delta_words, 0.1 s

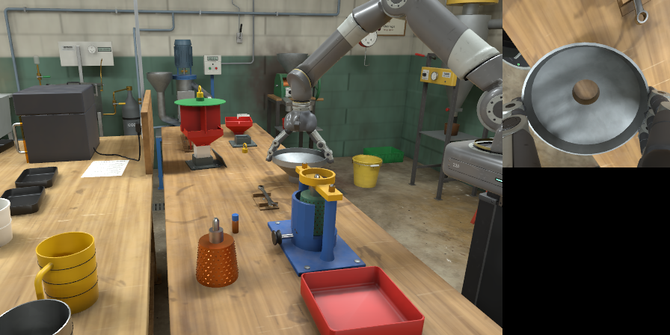R 172 400 1360, 0 100 0, -96 0 29, 152, tips 0 -110 164, 30 103 170, 0 107 168, -30 103 170. Camera 486, 0 30 95, 100 0 0

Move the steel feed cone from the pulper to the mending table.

R down 1 near 1 tipaway 0t500502501i500499500m500499501r500499500
